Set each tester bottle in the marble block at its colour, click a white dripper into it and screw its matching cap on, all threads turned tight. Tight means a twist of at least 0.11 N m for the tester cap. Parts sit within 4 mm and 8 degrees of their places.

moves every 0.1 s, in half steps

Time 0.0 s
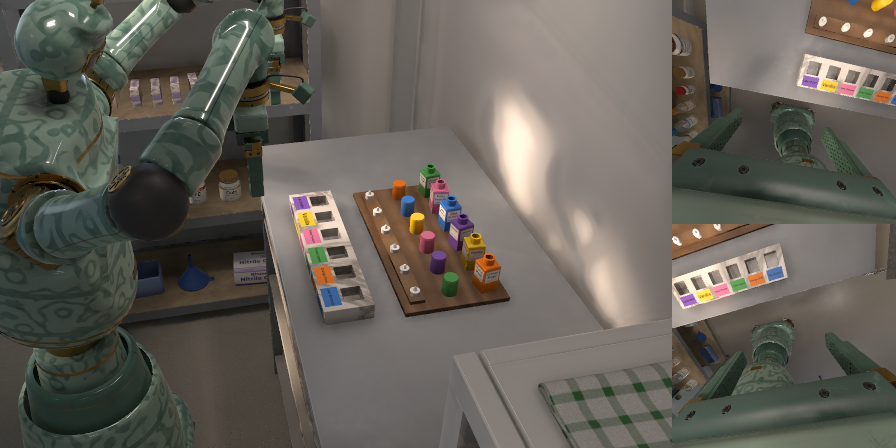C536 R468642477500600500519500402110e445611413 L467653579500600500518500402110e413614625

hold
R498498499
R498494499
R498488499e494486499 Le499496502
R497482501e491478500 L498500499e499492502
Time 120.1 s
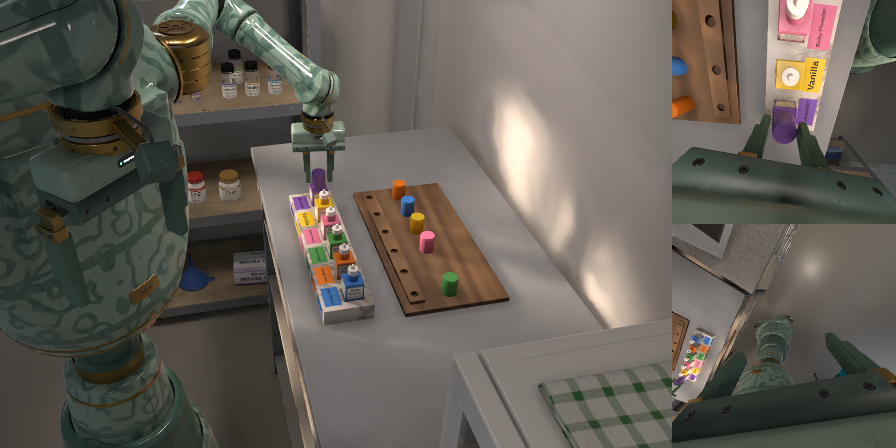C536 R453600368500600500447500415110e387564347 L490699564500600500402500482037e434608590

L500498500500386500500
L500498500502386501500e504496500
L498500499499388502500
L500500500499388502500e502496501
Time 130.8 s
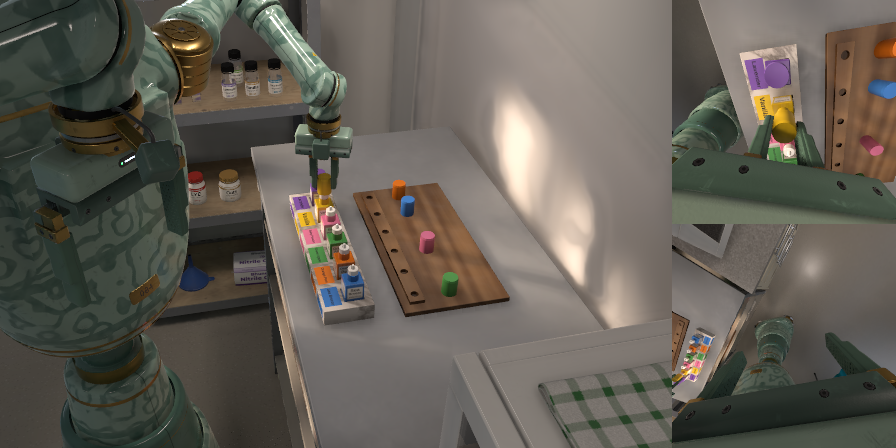C536 R453599368500600500447500415110e387564347 L494693549500600500599500485029e447600589

hold
hold
hold
L498506499
L497512496
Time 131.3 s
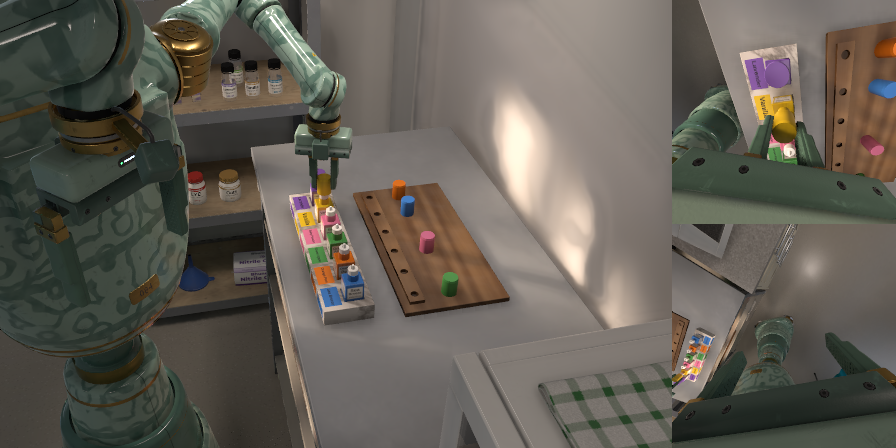C536 R453599368500600500447500415110e387564347 L494693548500600499599500484029e448600589

L499514497
L500512500
L499510502
L497508501
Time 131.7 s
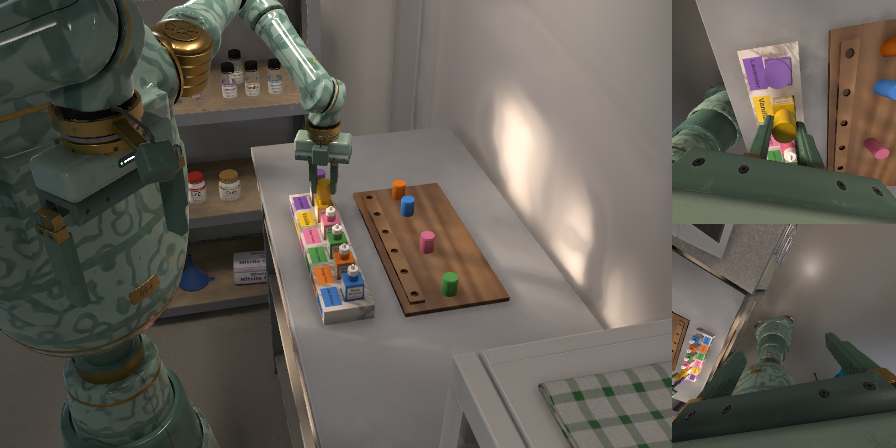C536 R453599368500600500447500415110e387564347 L494696548500600500599500484029e449601589

L498506499
hold
hold
L500498500
L500500500500504500500
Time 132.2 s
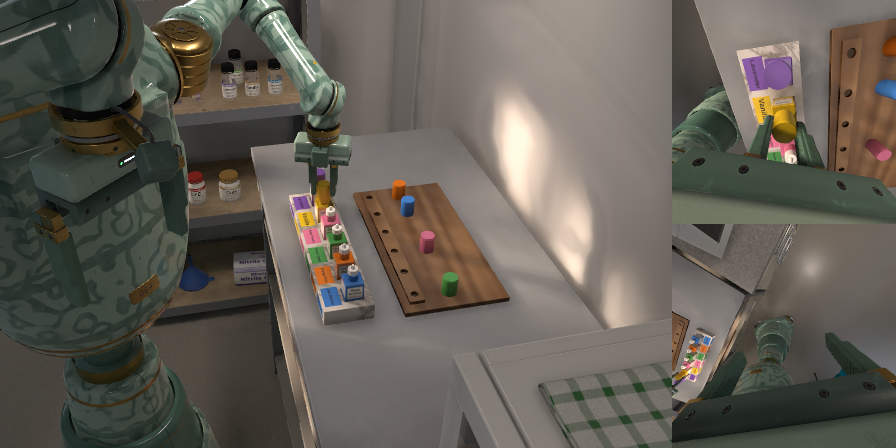C536 R453599368500600500447500415110e387564347 L494697548500600500599500484029e450601589

L500504500500524500500e499504502
L500508500500548500500
L497506501501576498500e503502499
L497504501500600500500e499502502
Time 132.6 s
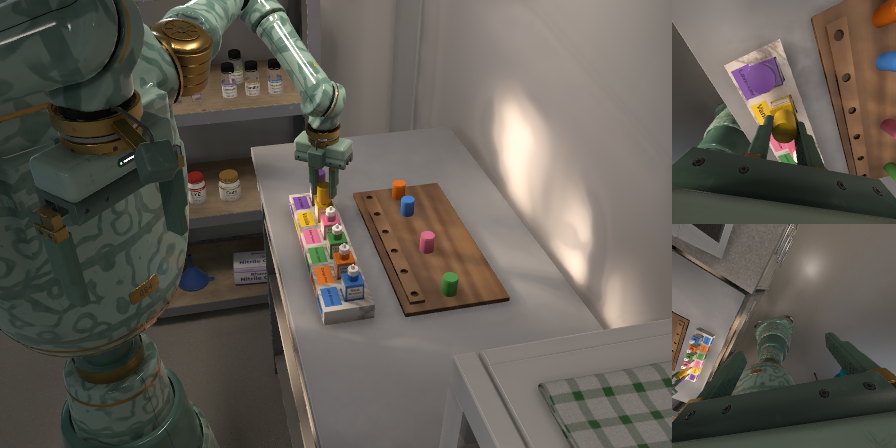C536 R453599368500600500447500415110e387564347 L494698548500600500588500453030e450601589

L497504501500610500500
L499504502500614500500e503502499
L499504502500614500500
L499504502500614500500e499498502
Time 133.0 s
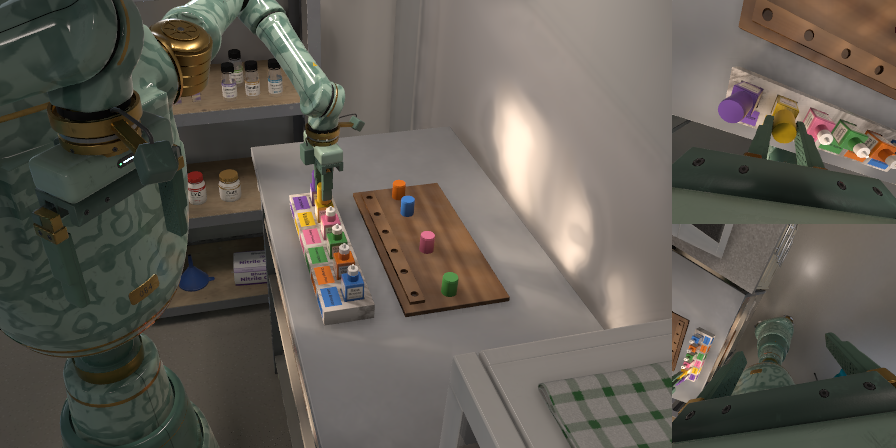C536 R453600368500600500447500415110e387564347 L493698548500600500526500403029e450601589

L499504502500614500500
L499504502498612499500e500500500
L501504503498614499500
L501504503500612500500e503504499
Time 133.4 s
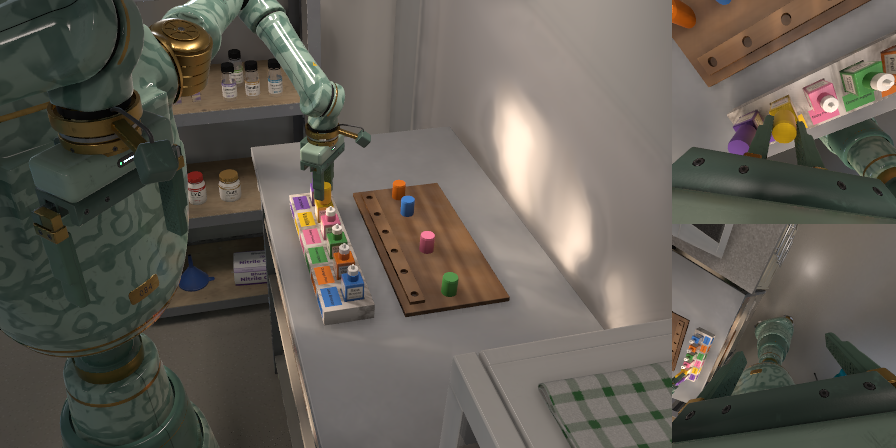C536 R453599368500600500447500415110e387563347 L494698549500600500447500415029e451601589

L501504503500614500500
L501504503500614500500e503502499
L500502500500614500500
L500502500500614500500e502500501
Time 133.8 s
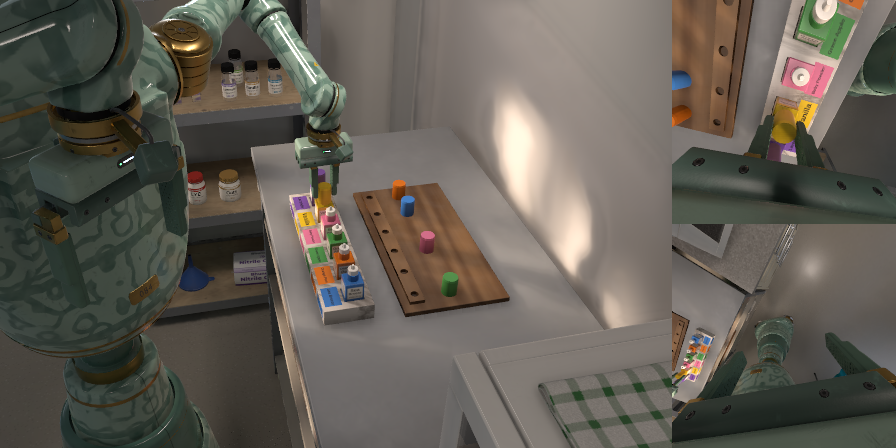C536 R453600368500600500447500415110e387564347 L494698549500600500402500482029e451601588

L500502500498614499500
L502502501498614499500e500502500
L500502500500614500500
L500502500500614500500e503504499
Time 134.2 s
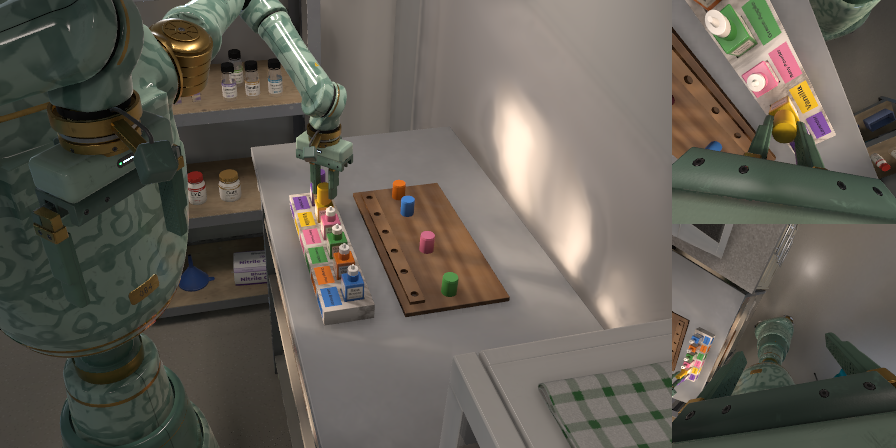C536 R453600368500600500447500415110e387564347 L494698549500600500421500561029e452601588

L500502500498612499500
L500502500498614499500e500500500
L500502500498614499500
L500502500500614500500e503504499
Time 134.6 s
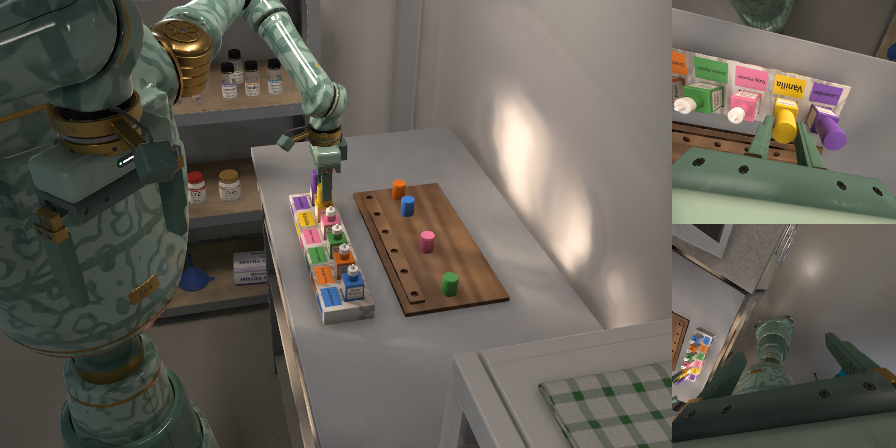C536 R453600368500600500447500415110e387564347 L494698548500600500491500600029e452601588

L500502500500612500500
L500502500499610497500
L500502500498590499500e500500500
L500502500500562500510
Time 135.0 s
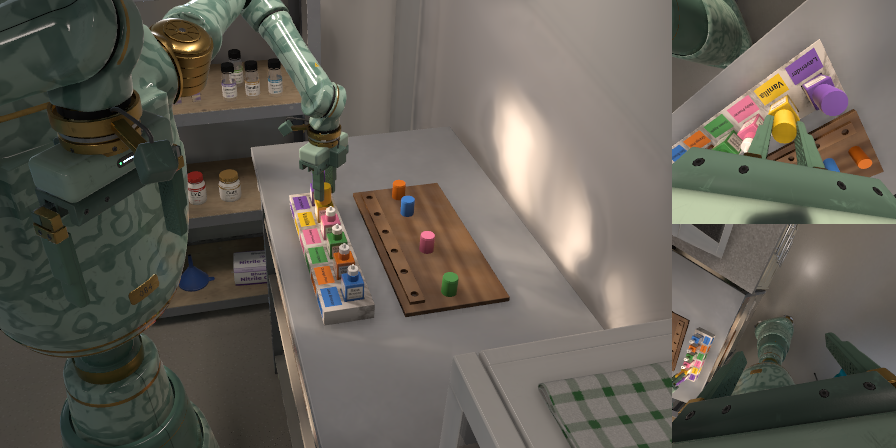C536 R453600368500600500447500415110e387564347 L494698548500600500563500578029e452600588

L499502502500512500507
L498502504500464500500
L497500501500424500500e497502501
L498498499500400500500
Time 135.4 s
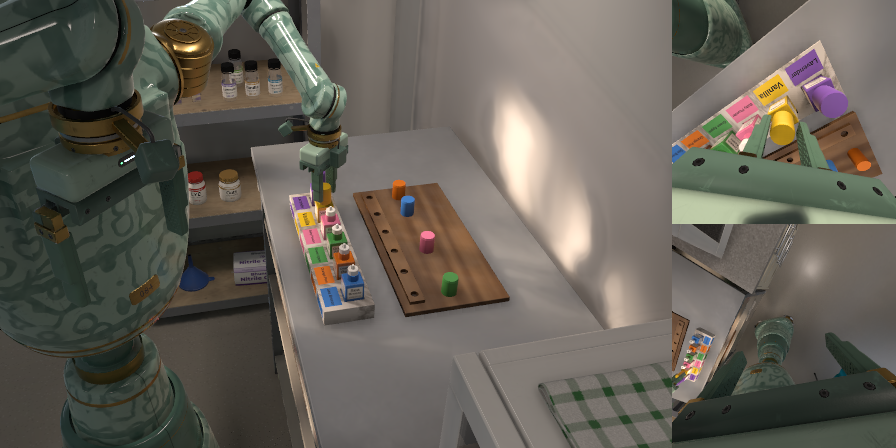C536 R453599368500600500447500415110e387564347 L494699549500600500548500588036e452600588

L500498500500388500500e497502501
L499500502501384503500
L500500500501386503500e496504503
L500500500500386500500
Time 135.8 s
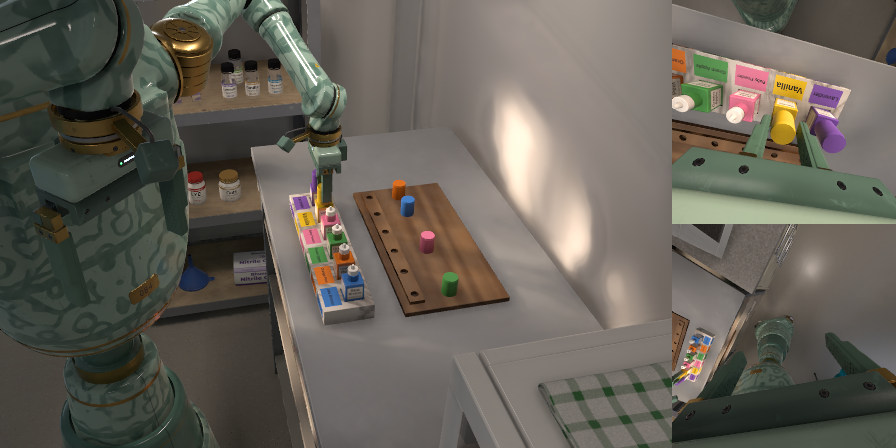C536 R453600368500600500447500415110e387564347 L494699549500600500468500595036e452601588

L500498500500386500500e495502502
L498498499501386503500
L500500500501386503500e499502502
L500500500502386501500
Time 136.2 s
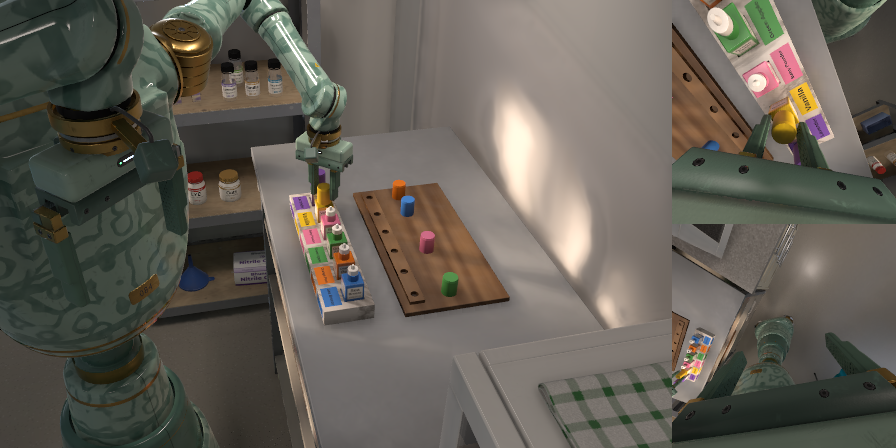C536 R453599368500600500447500415110e387563347 L494699548499600500408500540036e452601588

L500500500500386500500e497502501
L498500499500386500500
L500500500500386500500e497502501
L500498500499386502500
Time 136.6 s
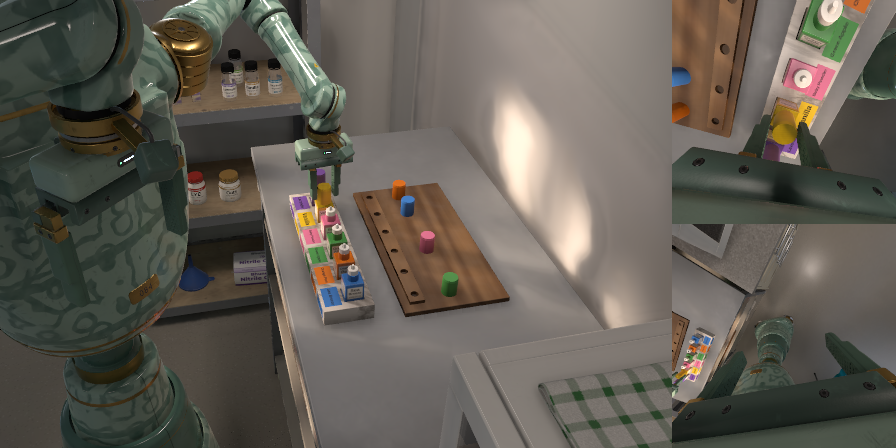C536 R453599368500600500447500415110e387564347 L494699549500600500409500459036e451601588

L500498500499386502500e497502501
L499500502501386503500
L499500502501386503500e500504500
L498500499500390500500
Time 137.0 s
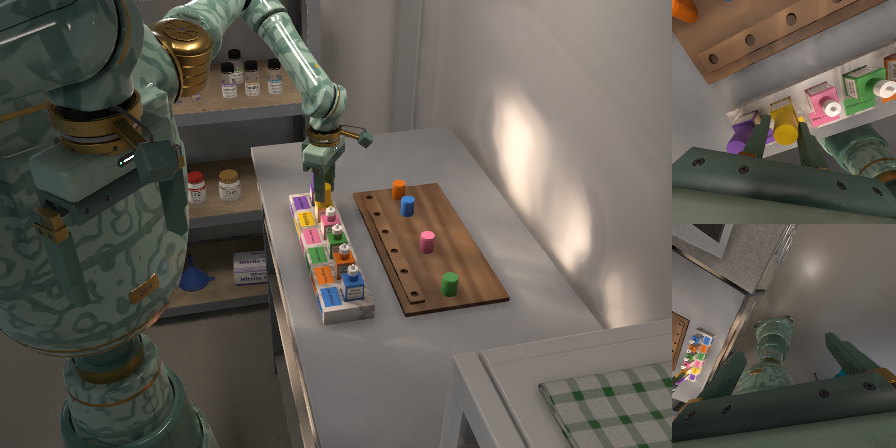C536 R453599368500600500447500415110e387564347 L494699549499600500470500405036e451601588

L498500499500410500500e498506499
L500498500500436500488
L500498500500488500500
L500500500500536500500
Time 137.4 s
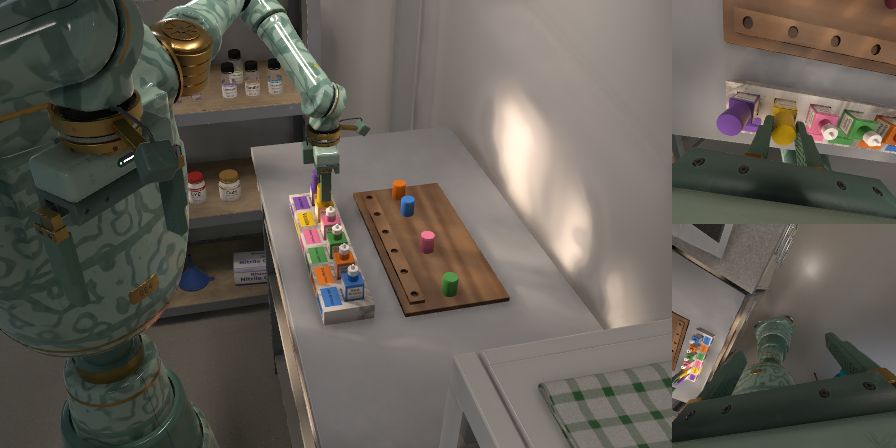C536 R453599368500600500447500415110e387563347 L494699549500600500513500401029e451602589

L500500500500576500500e500504500
L500500500500602500495
L498500499498612499500
L498500499498614499500e500500500
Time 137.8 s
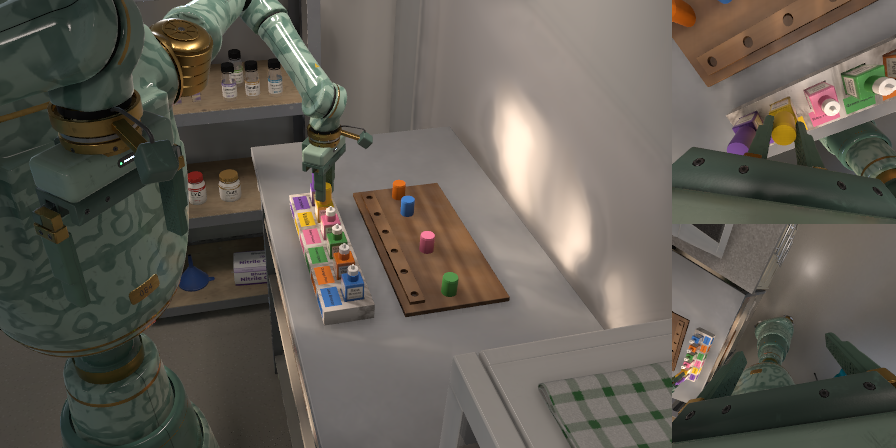C536 R453599368500600500447500415110e387564347 L494699549500600500448500414029e452601588

L498500499501614498500
L498500499500612500500e503502499
L499500502500614500500
L499500502500616500500e500500500
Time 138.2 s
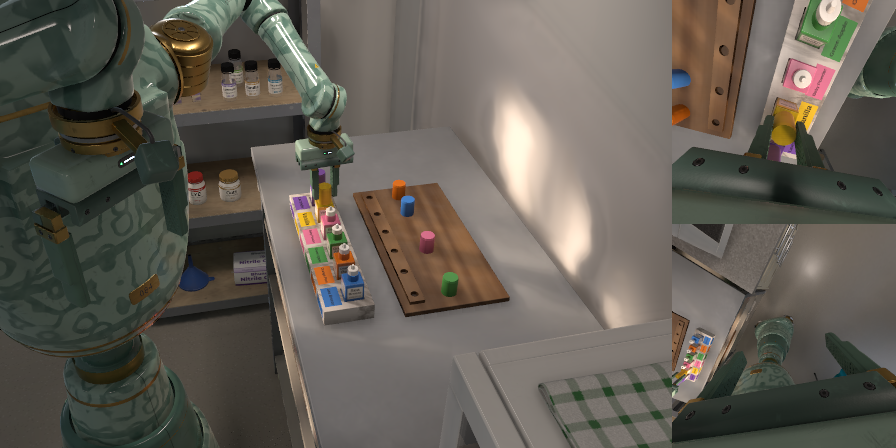C536 R453600368500600500447500415110e387564347 L494699549500600500402500481029e452601588

L498500499500614500500
L498500499500614500500e499500502
L498500499498614499500
L499500502498614499500e497500501
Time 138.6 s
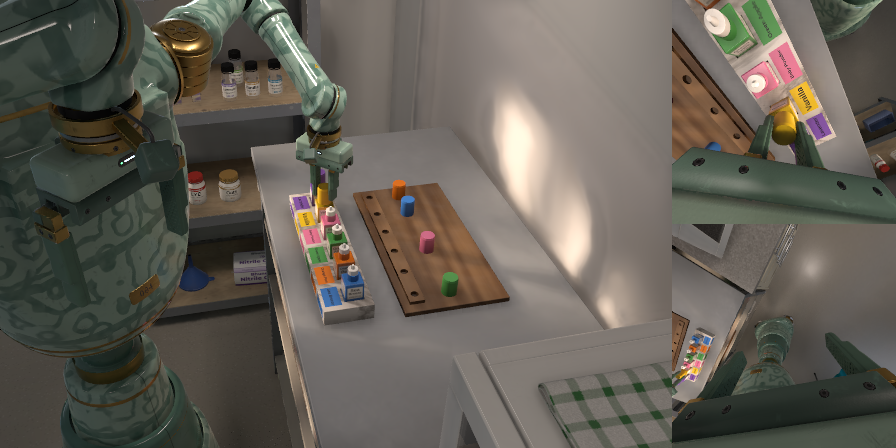C536 R453599368500600500447500415110e387564347 L494699548500600500420500560029e452601588

L500500500500614500500
L500500500501614498500e503500499
L498500499501614498500
L499500502498614499500e497500501
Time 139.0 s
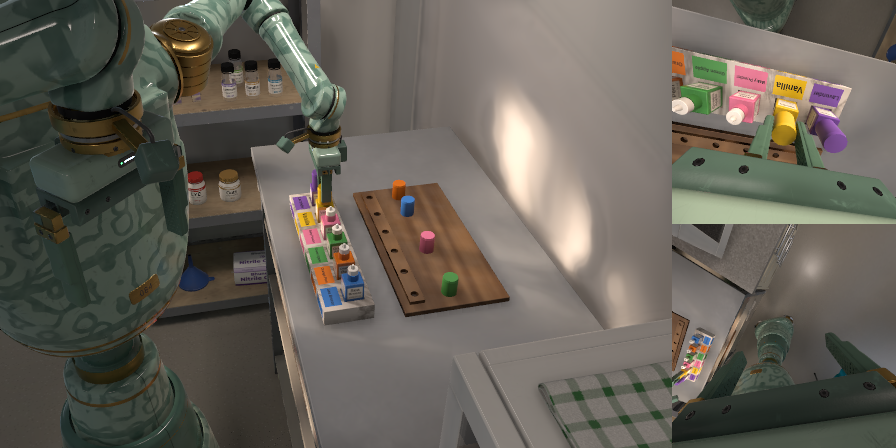C536 R453599368500600500447500415110e387563347 L494699548500600501491500600029e452601588

L500500500498614499500
L500500500500610500500e499498502
L500500500501592498500
L500500500500566500500
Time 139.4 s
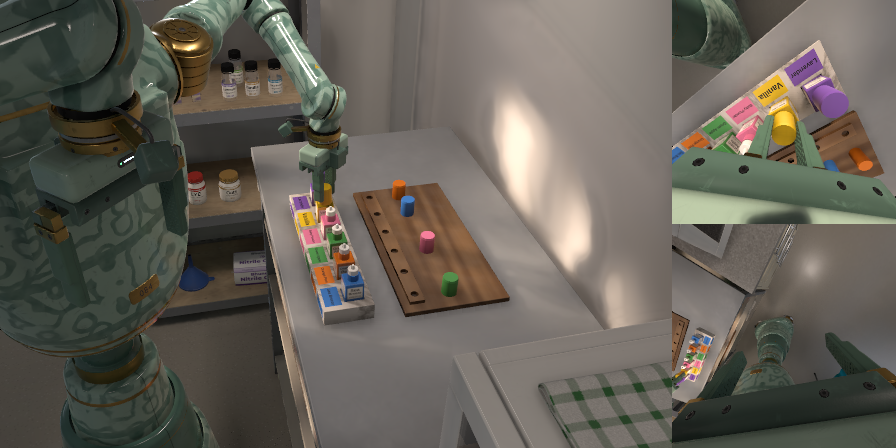C536 R453600368500600500447500415110e387564347 L494699549500600500562500578029e452601588

L500500500498536499500
hold
L500500500500502500500
hold
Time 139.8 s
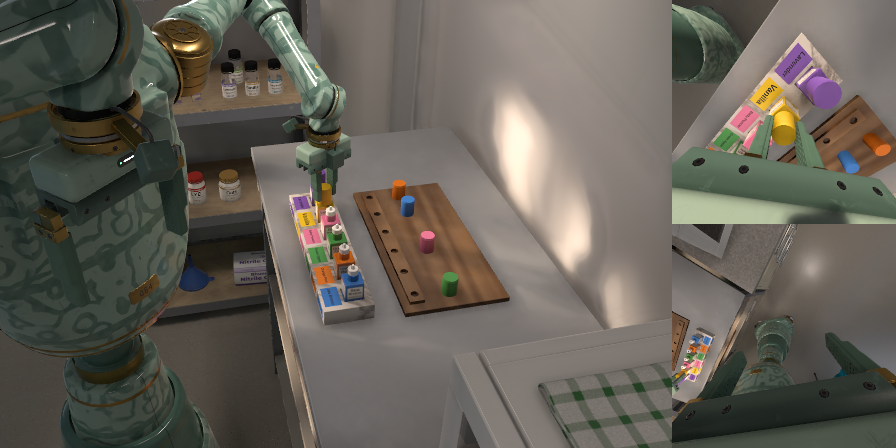C536 R453599368500600500447500415110e387564347 L494699549500600500574500567029e453600588

hold
L500500500500476500510e494502504
L500500500500450500508
L500498500500420500500
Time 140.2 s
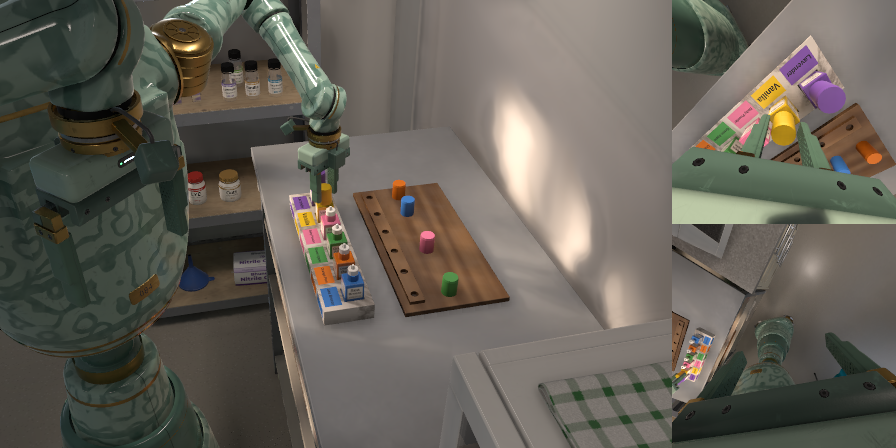C536 R453600368500600500447500415110e387564347 L494699549500600500562500579037e453601588

L498498499500400500500e497500501
L498500499500390500500e495506502
L500500500499386502500
L499500502501386503500e499500502
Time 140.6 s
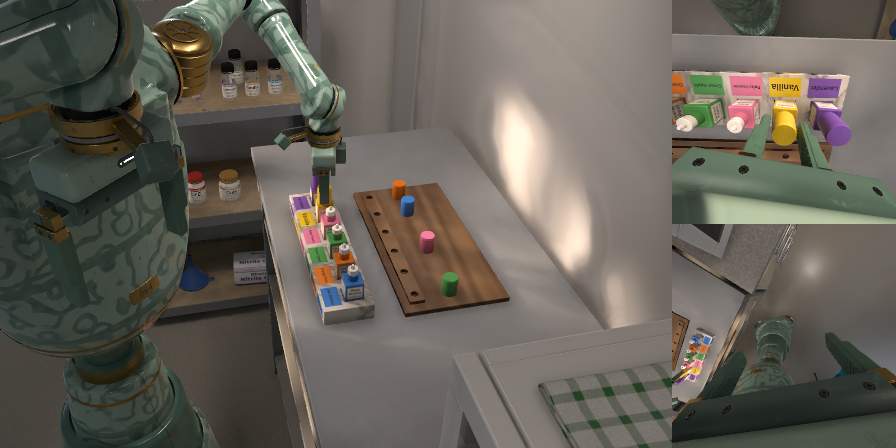C536 R453600368500600500447500415110e387564347 L494699549500600500488500599037e452601588

L500500500502386501500
L500498500502384501500e500504500
L498498499499388502500
L500500500500388500500e497504501
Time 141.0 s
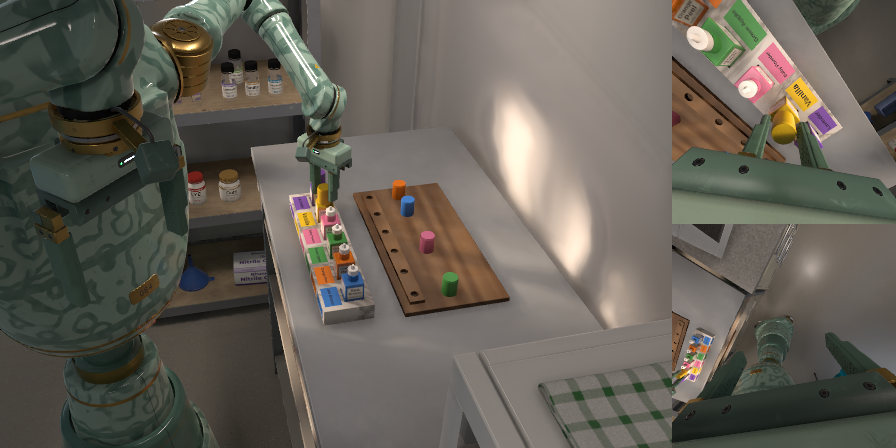C536 R453599368500600500447500415110e387563347 L494699549500600500419500558037e452601588

L500500500500386500500
L500500500499386502500e497504501
L500498500501386503500
L500498500502384501500e497506501
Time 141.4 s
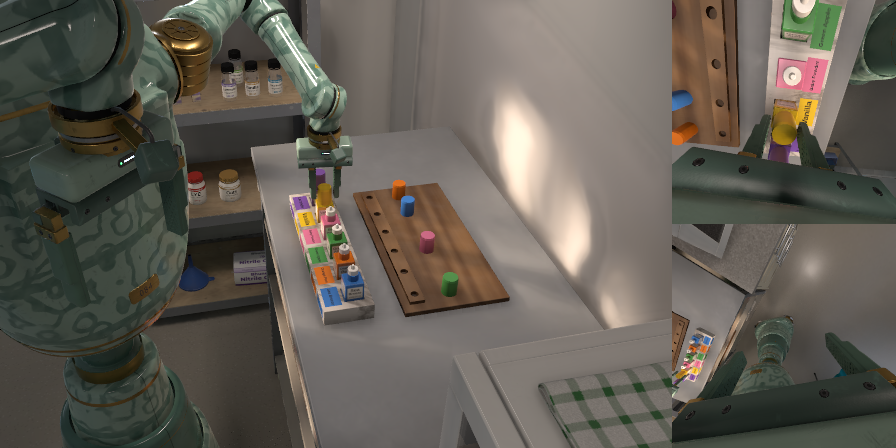C536 R453599368500600500447500415110e387563347 L494699549500600500402500479037e452601588

L498500499500386500500
L498500499499388502500
L499500502499386502500e500498500
L500500500500386500500e497502501
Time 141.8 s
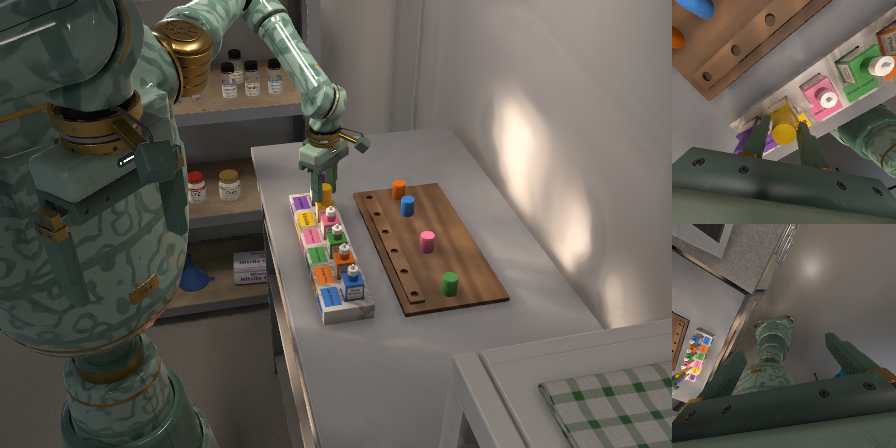C536 R453599368500600500447500415110e387564347 L494699549500600500450500414037e452601588

L500498500502390501500e497506501
L500498500501410503500
L500500500499438502488
L498500499500488500500
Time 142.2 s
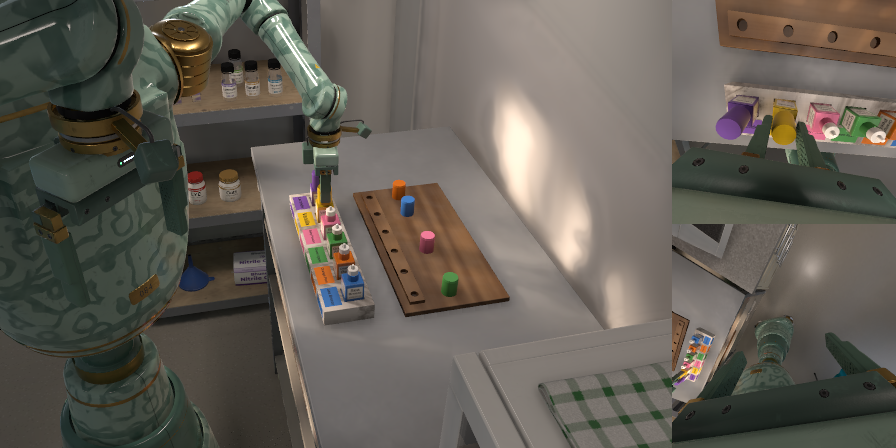C536 R453599368500600500447500415110e387564347 L494699549499600500513500401029e452602588

L498500499500536500500e496500503
L500500500498576499500
L500500500498600499494e500500500
L498500499499610497500
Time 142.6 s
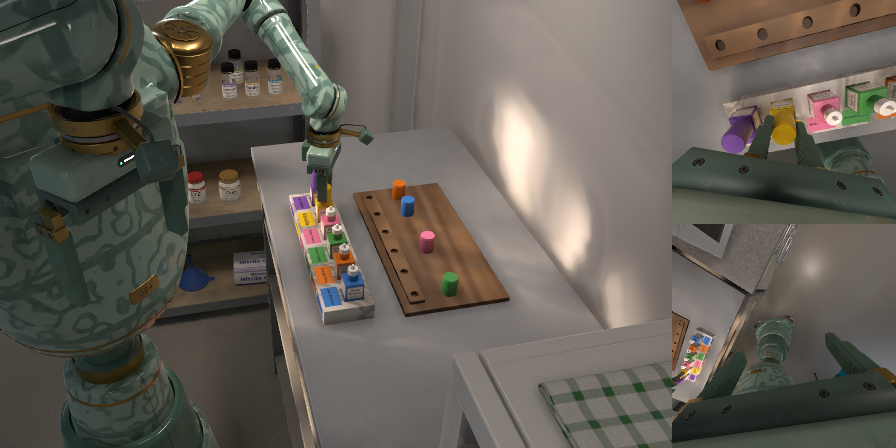C536 R453599368500600500447500415110e387564347 L494699549500600500467500405029e452602588

L498500499499612497500e501502498
L500500500500614500500
L500500500500614500500e503502499
L498500499498614499500
